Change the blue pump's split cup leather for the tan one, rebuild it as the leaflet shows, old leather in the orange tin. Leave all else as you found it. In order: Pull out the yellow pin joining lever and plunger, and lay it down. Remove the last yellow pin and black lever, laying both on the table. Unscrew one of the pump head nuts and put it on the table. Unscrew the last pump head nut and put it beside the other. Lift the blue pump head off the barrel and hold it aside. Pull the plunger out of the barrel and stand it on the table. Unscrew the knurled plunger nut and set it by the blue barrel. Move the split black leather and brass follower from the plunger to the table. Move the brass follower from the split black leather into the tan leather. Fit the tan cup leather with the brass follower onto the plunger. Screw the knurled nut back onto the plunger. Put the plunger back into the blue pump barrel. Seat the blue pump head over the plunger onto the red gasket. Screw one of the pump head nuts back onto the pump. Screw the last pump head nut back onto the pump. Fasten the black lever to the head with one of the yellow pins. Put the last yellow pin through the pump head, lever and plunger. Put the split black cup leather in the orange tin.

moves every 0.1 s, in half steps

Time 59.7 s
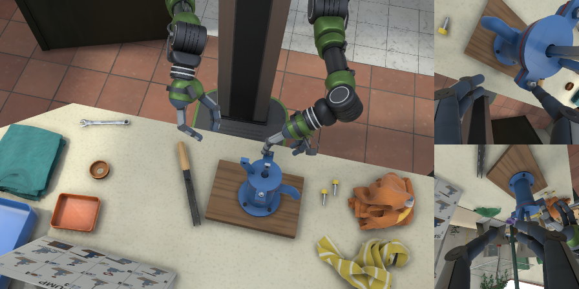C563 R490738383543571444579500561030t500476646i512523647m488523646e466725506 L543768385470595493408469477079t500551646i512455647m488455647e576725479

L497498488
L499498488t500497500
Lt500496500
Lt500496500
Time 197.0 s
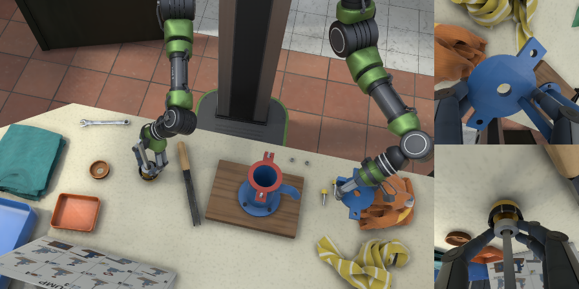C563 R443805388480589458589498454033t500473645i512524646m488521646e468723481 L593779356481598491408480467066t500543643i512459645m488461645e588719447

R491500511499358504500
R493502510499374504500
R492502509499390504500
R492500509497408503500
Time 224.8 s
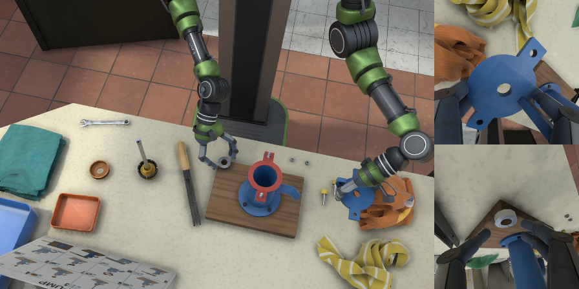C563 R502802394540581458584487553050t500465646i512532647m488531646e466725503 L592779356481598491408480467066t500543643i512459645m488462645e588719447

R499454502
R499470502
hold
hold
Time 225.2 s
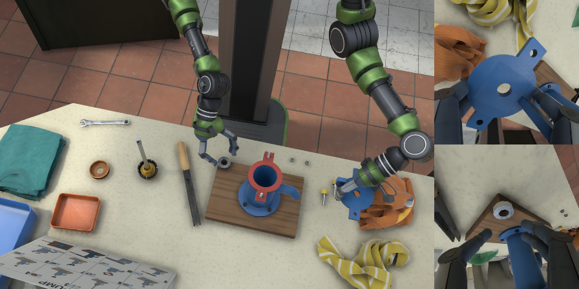C563 R502797394540582458584486553048t500466646i512532647m488531646e465725504 L592779356481598491408480467066t500543643i512459645m488462645e588719447

hold
R499498502
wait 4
R498500501
hold
hold
hold
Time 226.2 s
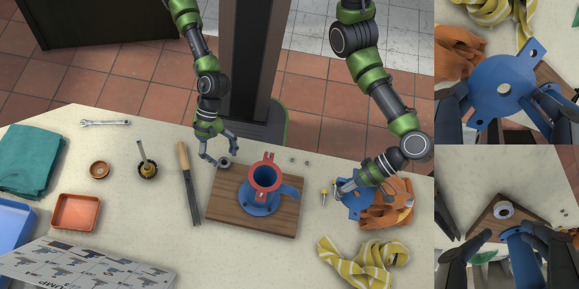C563 R502797393540581458584486553048t500466646i512532647m488531646e465725504 L593779356481598491408480467066t500543643i512459645m488462645e588719447

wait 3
R499498502
hold
hold
Rt500495501i500505501m500506502
Rt500482503i500518503m500518503
Rt500471502i500528502m500530502
Rt500466499i500535499m500531500
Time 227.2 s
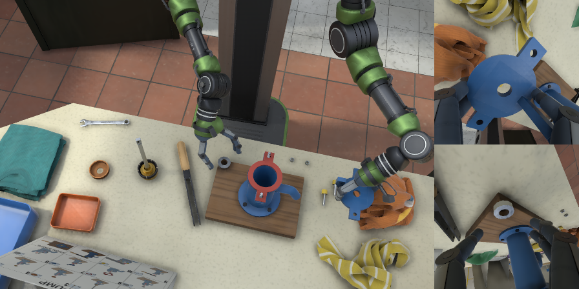C563 R502797393540581458584486553092t500445649i512553650m488554650e465725504 L593779356481598491408480467066t500543643i512459645m488462645e588719447

Rt500476497i500526497m500526497
Rt500486497
hold
Ri500502499
R497498503t500503500i500498500m500498500
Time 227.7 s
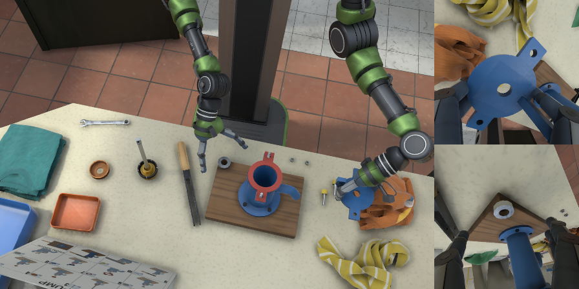C563 R502797393540581458584486553126t500425646i512573647m488573647e465725504 L593779356481598491408480467066t500543643i512459645m488462645e588719447

R479498506501502502500t500512500i500489500m500489500
R455500509m500489500
R419500515500504506500t500510499i500490499m500490499
R390502522500506508500t500510499i500491499m500490499
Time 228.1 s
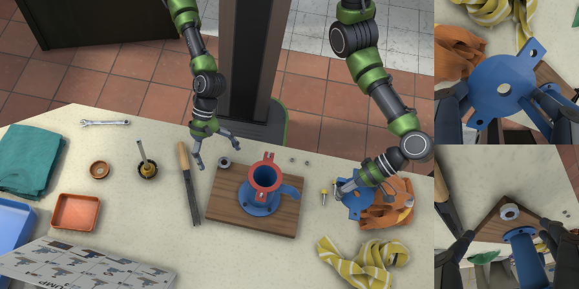C563 R497797394538582458585487552107t500438646i512562647m488562647e465724506 L593779356481598491408480467066t500543643i512459645m488462645e588719447

R368502526501508510500t500511500i500490500m500489500
R358502527501510510500t500512500i500489500m500488500
R354502528503510512500t500502500i500499500m500498500
R352504528503510512500t500507500i500495500m500495500
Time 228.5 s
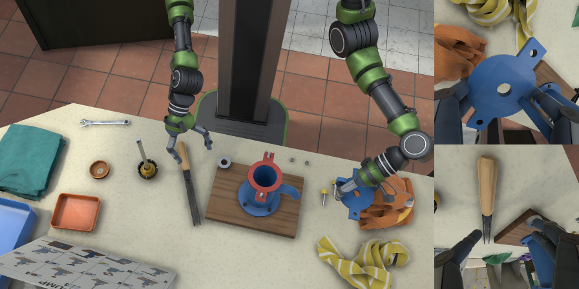C563 R476798398532584457587491548084t500449646i512551647m488550647e467724513 L592779356481598491408480467066t500543643i512459645m488462645e588719447

R352502528501508512500t500503500i500496500m500496500
R353504526501508512500i500496500
R356504527501508512500t500502500i500499500m500499500
R363504523501510512500t500508500i500495500m500495500
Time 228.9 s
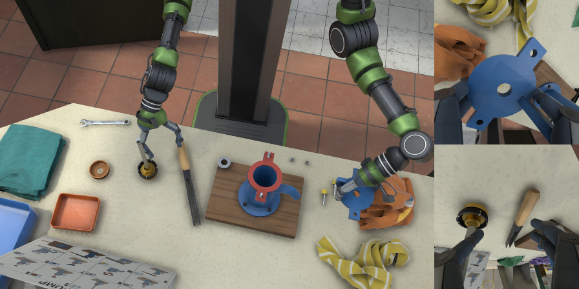C563 R453799401526586457589495545078t500453646i512548647m488547647e471723514 L592779356481598491408480467066t500543643i512459645m488462645e588719447

R387508512501508512500t500501500i500499500m500499500
R419514494t500498500i500499500
R459522472502504506500t500496500
R487530456m500501500
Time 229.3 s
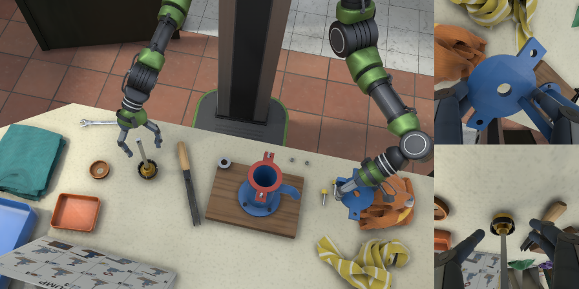C563 R438801401520588457591499541075t500453646i512546647m488545647e472724510 L592779356481598491408480467066t500543643i512459645m488462645e588719447

R508532448m500501500
R517530449
R515520465
hold
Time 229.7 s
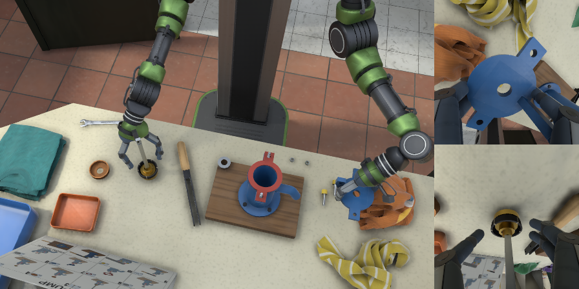C563 R440806393519588457591500541076t500453646i512546647m488546647e469725502 L592779356482598491408480467066t500543643i512459645m488462645e588719447

hold
hold
hold
hold
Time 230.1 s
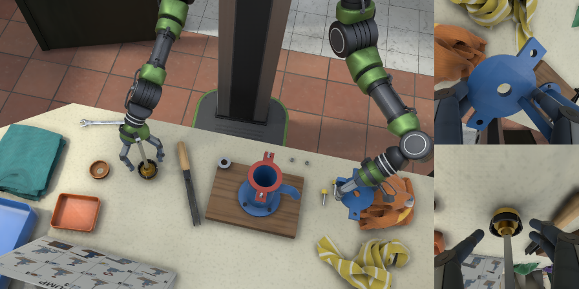C563 R440806393519588457591500541076t500453646i512546647m488546647e469725501 L592779356481598491408480467066t500543643i512459645m488462645e588719447

hold
hold
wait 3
R502512493
R506524484
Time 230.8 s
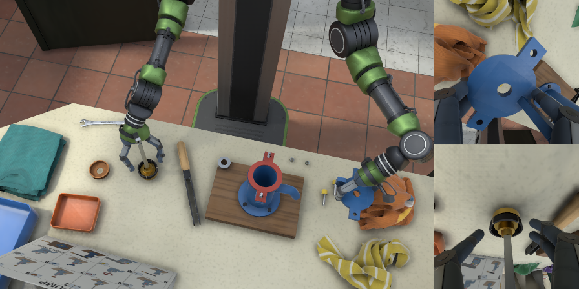C563 R441807392519588457591500541076t500453646i512546647m488546647e469725501 L592779356482598491408480467066t500543643i512459645m488462645e588719447

R506532484
R505530488
R503520495
hold
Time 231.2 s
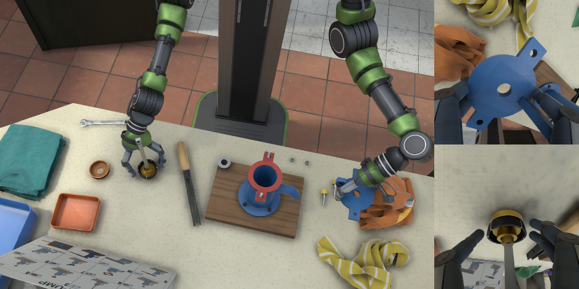C563 R441812390519588457591500541076t500453646i512546647m488546647e468725497 L592779356482598491408480467066t500543643i512459645m488462645e588719447

hold
Rt500504498i500496498m500496497
Rt500512487i500489487m500488486
Rt500512486i500488486m500488486
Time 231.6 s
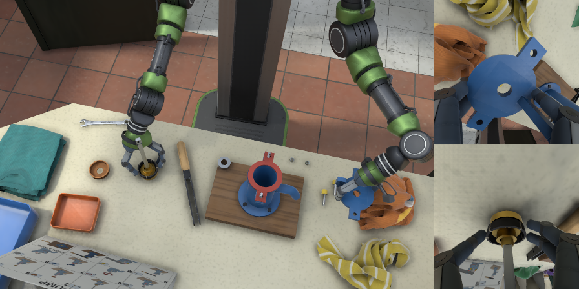C563 R442812390519588457591500541060t500460639i512537640m488537639e467725496 L592779356481598491408480467066t500543643i512459645m488462645e588719447

Rt500503499i500499501m500499500
Rt500504505i500501507m500499506
Rt500508505i500496507m500496507
R499498502t500510500i500493501m500492501
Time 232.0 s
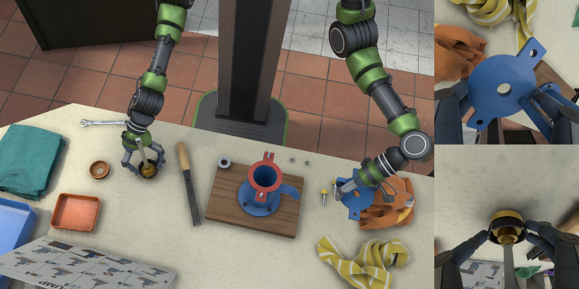C563 R441812390519588457591500541058t500463641i512538644m488539643e467725496 L592779356482598491408480467066t500543643i512459645m488462645e588719447

R499486502t500509498i500493499m500490498
R499474502i500493498m500490497
R499462502
R499456502
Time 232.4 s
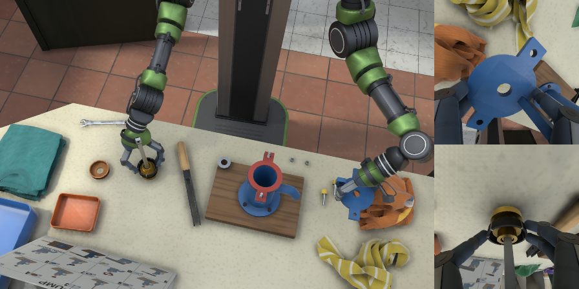C563 R441808390519588457591500541057t500463641i512536643m488537642e468725498 L592779356482598491408480467066t500543643i512459645m488462645e588719447

R499446502i500495499
R499434502
R499412502
R499390504
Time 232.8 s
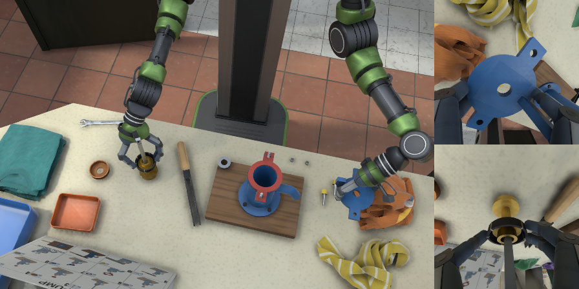C563 R441797390519588457591500541057t500463641i512537643m488537641e469725501 L592779356482598491408480467066t500543643i512459645m488462645e588719447

R499374502
R501366502
R501364504
R501364504
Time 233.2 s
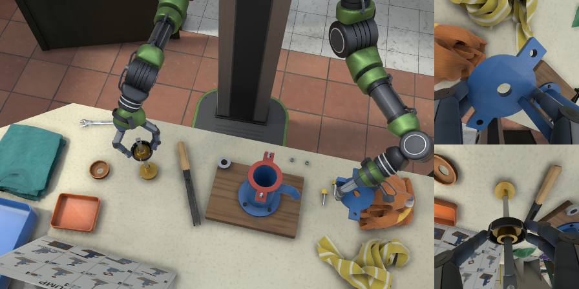C563 R441777390519588457591500541057t500463641i512537643m488537641e470725505 L592779356481598491408480467066t500543643i512459645m488462645e588719447

R499364504
R499366504
R495374512
R489388526
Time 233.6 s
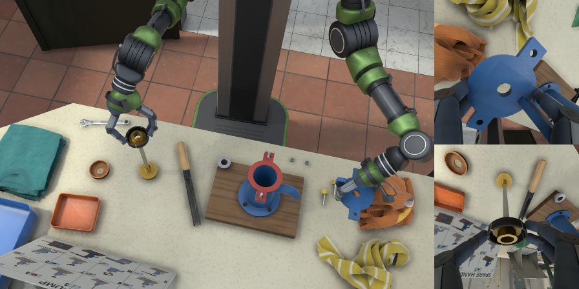C563 R441757390519588457591500541057t500463641i512537643m488537641e469725504 L592779356481598491408480467066t500543643i512459645m488462645e588719447

R474418555
R462450584
R454492592
R452530587501500502500
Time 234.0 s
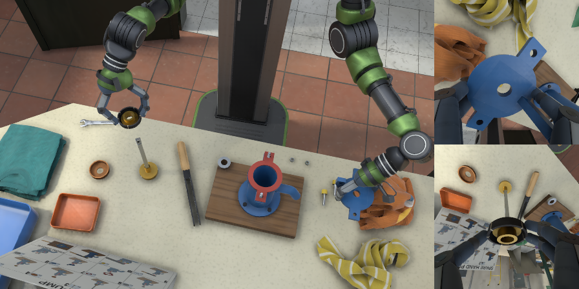C563 R436750402519588457591500541057t500463641i512537643m488537641e472724509 L592779356481598491408480467066t500543643i512459645m488462645e588719447

R457572558503500503500
R461604532505500503500
R465628510507500502500
R468642499507500504500
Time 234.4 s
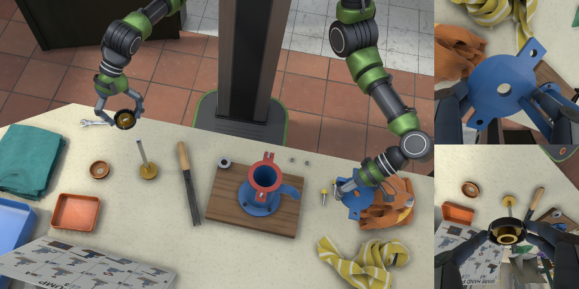C563 R430766407519590460591500541057t500463641i512537643m488537641e476723513 L592779356481598491408480467066t500543643i512459645m488462645e588719447

R467646495507500504500
R469646494507500504500
R474634495
R480622497505502503500
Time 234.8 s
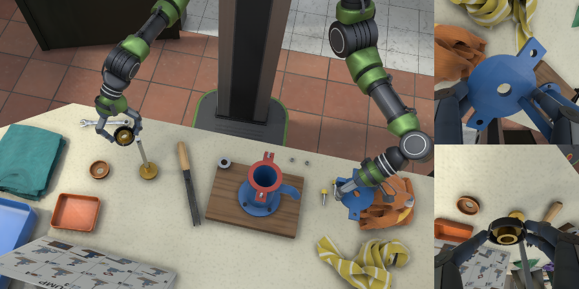C563 R425788405517591463591499541057t500463641i512537643m488537641e474724509 L592779356482598491408480467066t500543643i512459645m488462645e588719447

R487608499
R494598502
R496584501
R499570502
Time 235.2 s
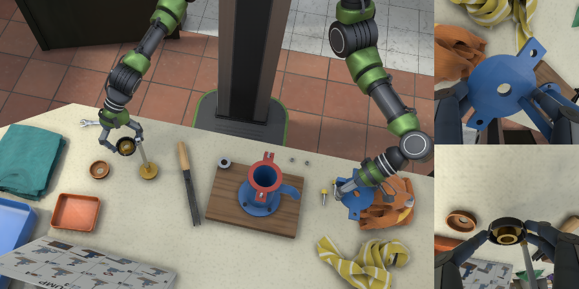C563 R424804405516592464591499541057t500463641i512537643m488537641e472725504 L592779356482598491408480467066t500543643i512459645m488462645e588719447

R499546502
hold
hold
hold
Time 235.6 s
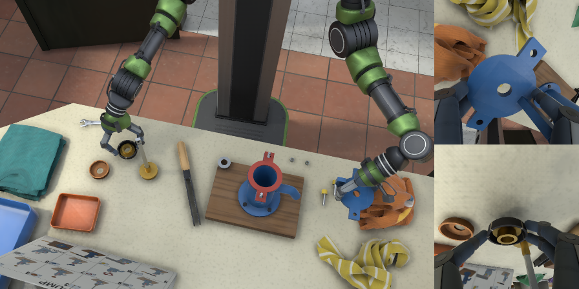C563 R424808405516592464591500540057t500463641i512537643m488537641e470725503 L592779356482598491408480467066t500543643i512459645m488462645e588719447

hold
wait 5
R499518502501498502500
R499534502
R501542502
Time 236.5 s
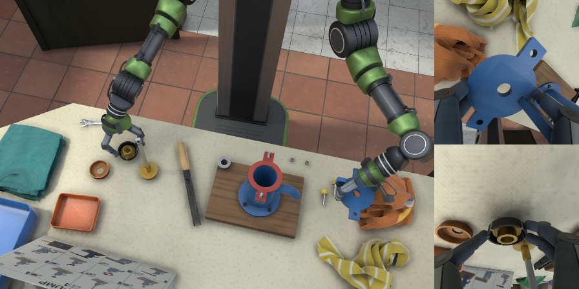C563 R424811405516592465591500541057t500463641i512537643m488537641e470725502 L592779356482598491408480467066t500543643i512459645m488462645e588719447

R499534502501500502500
R499522502
Rt500506499i500496499m500493499
Rt500502500i500499500m500498500
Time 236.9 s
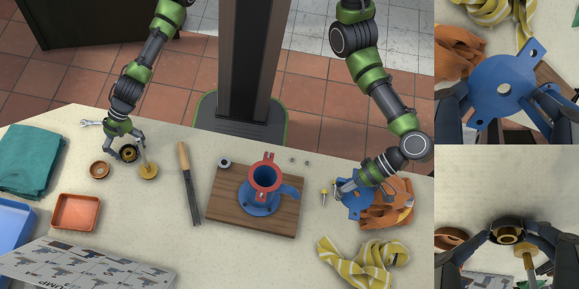C563 R424815405515592465591501541058t500462641i512537643m488538641e469725500 L592779356482598491408480467066t500543643i512459645m488462645e588719447

Rt500499501i500501501m500501501
Rt500498503i500502504m500502503
Rt500499503
Rm500501502
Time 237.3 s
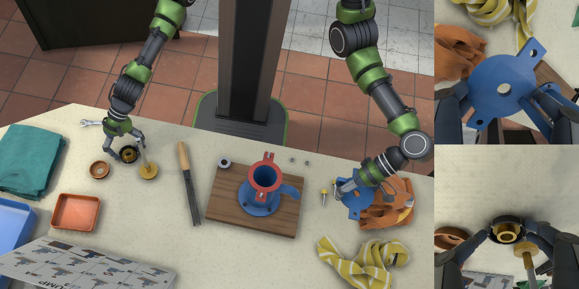C563 R424814405515592465591500541061t500460644i512536645m488540644e469725500 L592779356481598491408480467066t500543643i512459645m488462645e588719447

R501502502500500500500m500500501
R501490502i500504502
R501476502t500497499i500507500m500498494
R501472502505500503500m500490486
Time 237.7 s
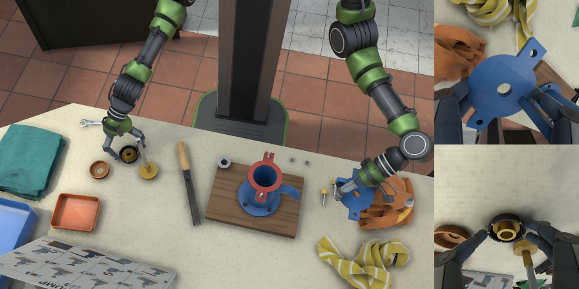C563 R424813405515593465591500541064t500459644i512541646m488538642e469725500 L592779356482598491408480467066t500543643i512459645m488462645e588719447

R501474504509498504500i500504500
R501484502516496504500i500502500m500491492
R501492502518494503500t500504499i500497499m500503503
R500498500520494505500t500510496i500491496m500501502
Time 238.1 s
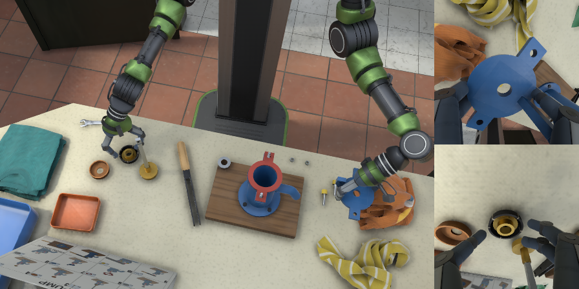C563 R424810405514595473590499543060t500459643i512541645m488531634e469725500 L593779356481598491408480467066t500543643i512459645m488462645e588719447

R500500500520494505500t500507490i500493490m500496498
R500500500522494504500t500509487i500491486m500498496
R500498500522494504500t500507490i500493489m500499497
R501500502522494504500t500503498i500499499m500498499
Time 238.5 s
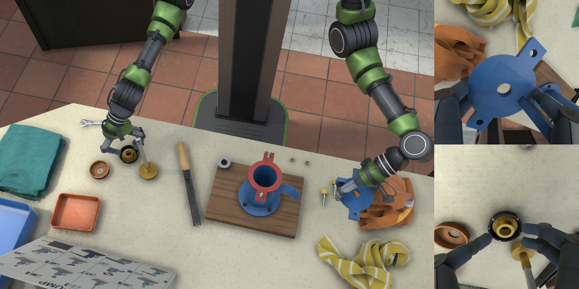C563 R424811405512598485589496546042t500470630i512530631m488529630e467725496 L592779356482598491408480467066t500543643i512459645m488462645e588719447

R501500502522494504500t500501499i500500499m500494499
R502500501520494505500t500503499i500498498m500497500
R501500502520494505500i500498497
R500500500520496505500i500497499
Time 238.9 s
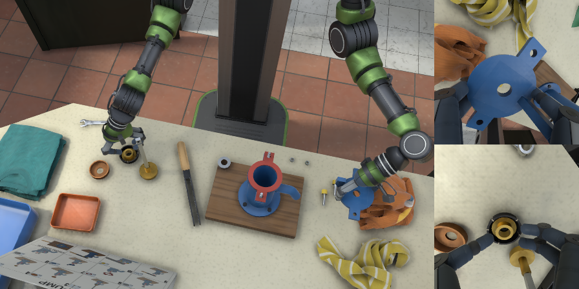C563 R425811405510599496588493548037t500473629i512529630m488525630e465725492 L592779356482598491408480467066t500543643i512459645m488462645e588719447

R501500502520496505500t500502499i500498500m500499500
Rt500505498i500496499m500497499
R501498502t500500501i500498500m500501500
Rt500499501
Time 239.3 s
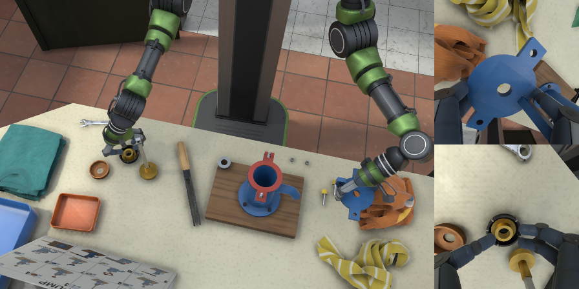C563 R425811405508600504587491548033t500475629i512526630m488524630e464724488 L592779356482598491408480467066t500543643i512459645m488462645e588719447

hold
hold
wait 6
R499512498
R500524494
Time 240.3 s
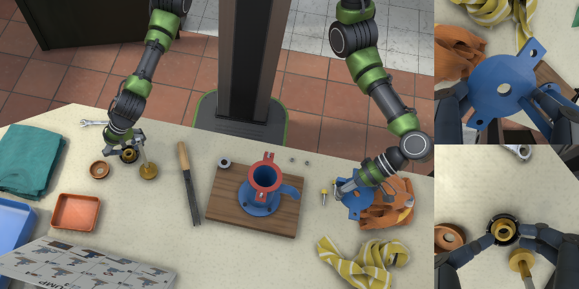C563 R425811405508600504587491548035t500474629i512526630m488526630e464724488 L592779356482598491408480467066t500543643i512459645m488462645e588719447

R500530492
R501526496
R500518500
hold
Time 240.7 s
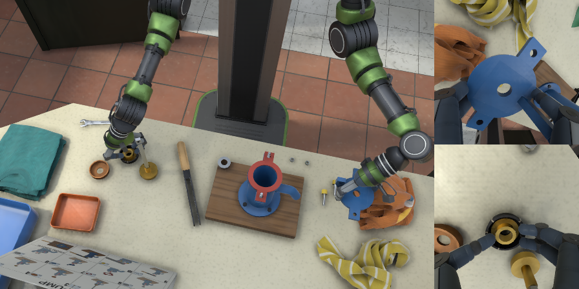C563 R425815404508600504587491548034t500475628i512526630m488526630e463724485 L592779356482598491408480467066t500543643i512459645m488462645e588719447

hold
Ri500496500m500496500
Ri500488500m500488500
hold
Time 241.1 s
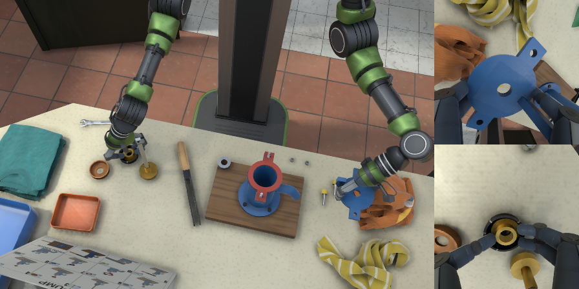C563 R425815404508600504587491548029t500476628i512522630m488522630e463724485 L593779356481598491408480467066t500543643i512459645m488462645e588719447

Ri500489500m500489500
Rt500503500i500502500m500502500
Rt500508498i500502499m500503499
Rt500511496i500500498m500501498
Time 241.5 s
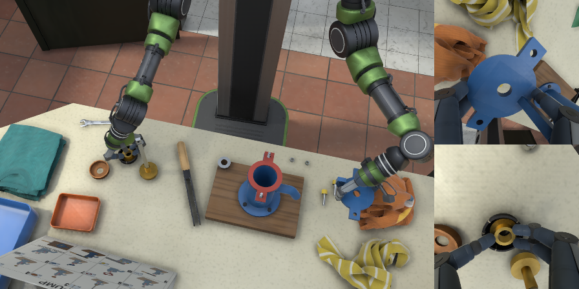C563 R425816404508600504587491548025t500476629i512518630m488517630e463724485 L593779356481598491408480467066t500543643i512459645m488462645e588719447

R499500504t500508496i500497498m500498498
R499492504t500507497i500493498m500494498
R499478504
R499462502500500500500
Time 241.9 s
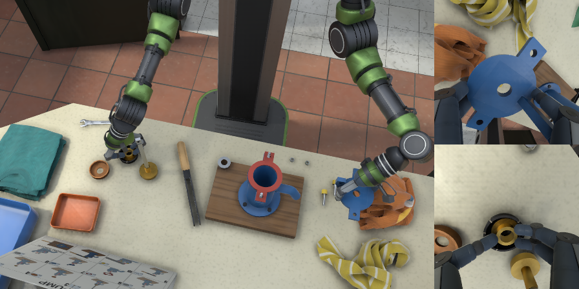C563 R425815404508600504587491548023t500479628i512519631m488519630e463724486 L592779356482598491408480467066t500543643i512459645m488462645e588719447

R496446501i500493497
R491436496
R468442484
R445456468
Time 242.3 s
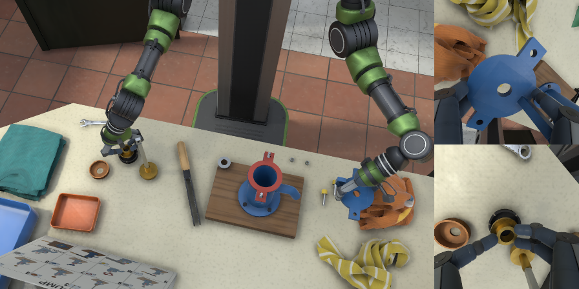C563 R424806403508600504587491548023t500479627i512519631m488518631e464724487 L592779356481598491408480467066t500543643i512459645m488462645e588719447

R415474450
R397488438
R399496438
R412502448
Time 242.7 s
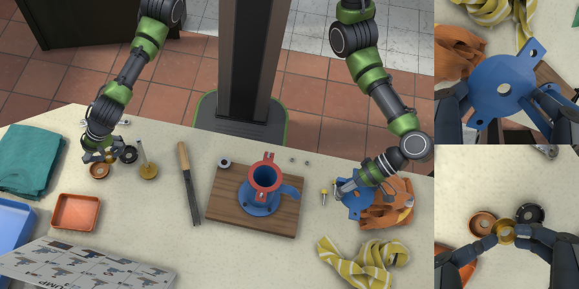C563 R410804394509600505587490548023t500479627i512519631m488518631e457721475 L592779356482598491408480467066t500543643i512459645m488462645e588719447

R441512467
R466522485
R486520496
hold
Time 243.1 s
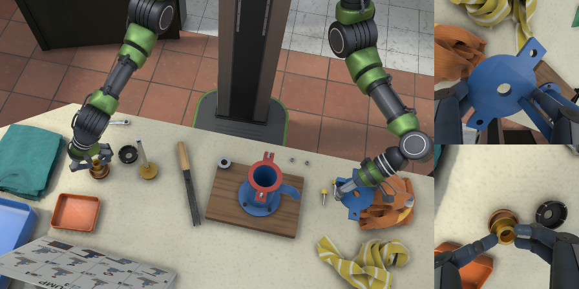C563 R402807390509600505587490548023t500479627i512519631m488518631e451718468 L592779356482598491408480467066t500543643i512459645m488462645e588719448

hold
hold
hold
hold
Rt500505499i500492496m500494497
